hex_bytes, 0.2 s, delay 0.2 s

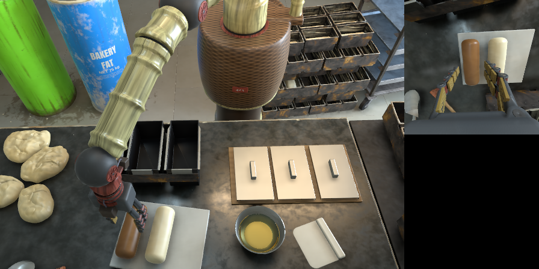R -237 846 360, 0 100 1, 99 0 -16, 68. Camera 946, -3 80 60, 100 4 0

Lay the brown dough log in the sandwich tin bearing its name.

7FD7F9919800800800912
